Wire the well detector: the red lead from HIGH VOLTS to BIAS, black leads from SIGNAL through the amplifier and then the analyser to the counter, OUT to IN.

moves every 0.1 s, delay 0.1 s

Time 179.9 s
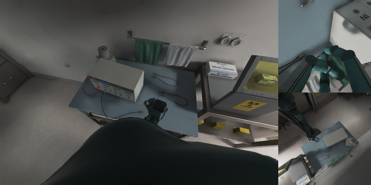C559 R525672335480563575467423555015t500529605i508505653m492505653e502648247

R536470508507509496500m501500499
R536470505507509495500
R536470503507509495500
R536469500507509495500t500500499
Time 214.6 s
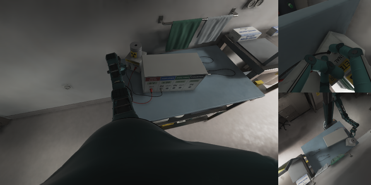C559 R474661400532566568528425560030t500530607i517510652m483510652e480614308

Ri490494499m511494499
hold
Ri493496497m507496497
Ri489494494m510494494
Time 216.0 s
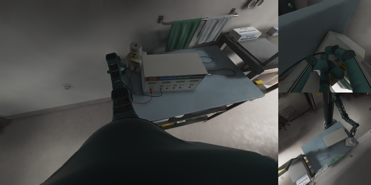C559 R475661401532566568528425560016t500529606i508505653m492505652e480614309

R503499506
R504499508t500500499i497498498m504498498
R505499509i494497497m506497497
R506499510i492495496m509495496
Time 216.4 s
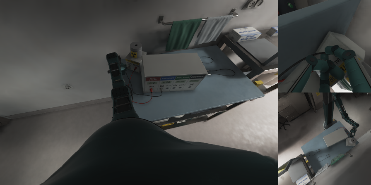C559 R475661402532566568528425560017t500530605i509505652m491505652e480612311

R506499510t500500501i489494494m511493494
Rt500500502i487492493m514492493
Ri485491492m515491493
hold
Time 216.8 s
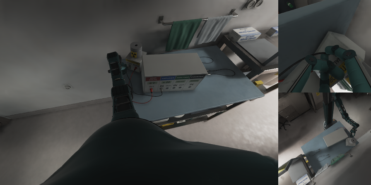C559 R475661403532567567528425560016t500529606i508505652m492505652e480611312

hold
R503499506
R502499503
R501500500
R500500498
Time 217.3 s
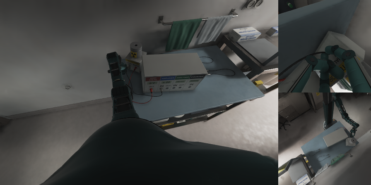C559 R475661401532566568528425560016t500530606i509505653m492505653e480613310

hold
hold
R499500499i509505500m491505500
hold
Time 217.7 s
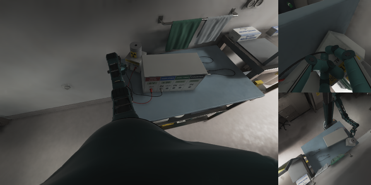C559 R475661401532566568528425560018t500530606i510506653m491505654e480614309

Ri509505499m491505499
Ri510506500m490506500
R501500500t500500499i505503500m494503500
Rt500500498m497502500
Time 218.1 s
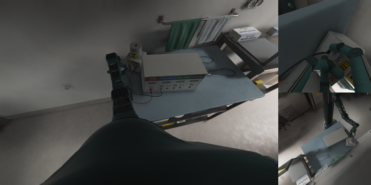C559 R474661401532566568528425560035t500529606i521512653m480512653e480614309

hold
Ri499500500
Rt500500501
hold
Rt500500502
hold
R499497500
R497484496
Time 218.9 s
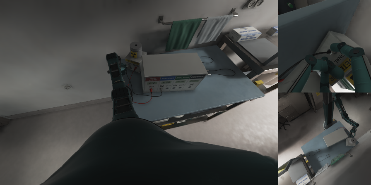C559 R474660400532566568528425560035t500530607i520512653m479512653e480614309

R495470490501500500500
R497468479504498499500
R502474469507497498500
R507485461510494498500
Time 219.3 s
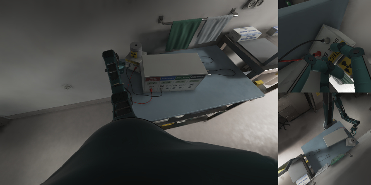C559 R474648392531562572526421556035t500530607i520512653m479512653e480622302

R509493455512491498500
R511496451512490498500
R511495450511489497500
R511495451510489497500
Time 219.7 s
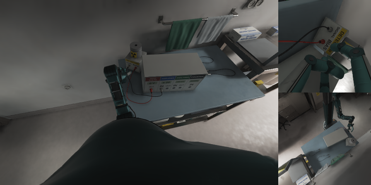C559 R478644372520547586516412545035t500530607i520512653m479512653e487639279

R510494452509489498500
R509494453508489497500
R507495455507489497500
R504497462505490497500
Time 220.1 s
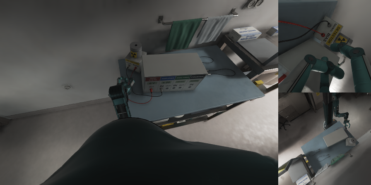C559 R481641351506536593506407535035t500529607i520512653m479512653e495647256

R502500469503491497500
R500504477502493498500
R499506484501494499500
R499504491
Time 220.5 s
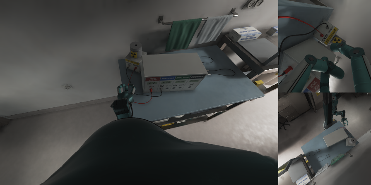C559 R481642340496532594499405532035t500530607i520512653m479512653e500648243

hold
hold
hold
hold
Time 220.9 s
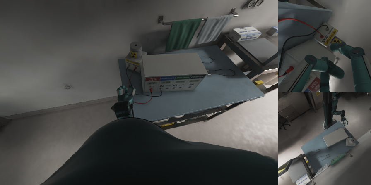C559 R481643340495532594499405532035t500530607i520512653m479512653e500648241

hold
R500498500
R500493500e500493500
R500485500e500484499
R500478500e500479501
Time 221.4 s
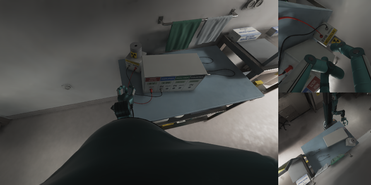C559 R481642339495532594499405532035t500530607i520512653m479512653e500648242

R500474500e499479505
R500476500e499480503
R500480500e500480500
R500481500e500480500
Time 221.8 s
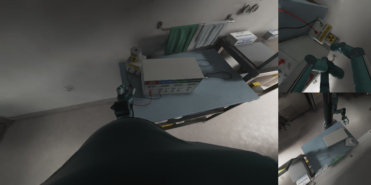C559 R481641339495533594499405532035t500530607i520512653m479512653e500648243

R500481500e500480500
R500480500e500480500
R500481500e500480500
R500484500e501480497
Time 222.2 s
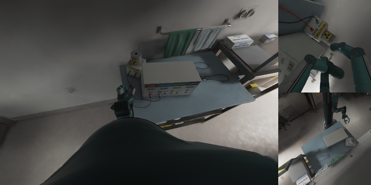C559 R481641340495533594499405532035t500529607i520512653m479512653e500648243

R500491500e502484495
hold
hold
hold
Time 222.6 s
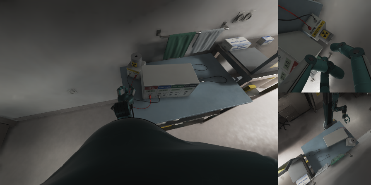C559 R481643340495533594499405533035t500530607i520512653m479512653e500648241

hold
hold
B495500500
B485500500
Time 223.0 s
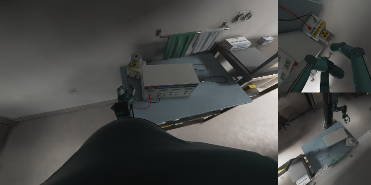C559 R481643339495533594499405533035t500529607i520512653m479512653e500648241

B476500500
B477500500
B488500499
B498500496
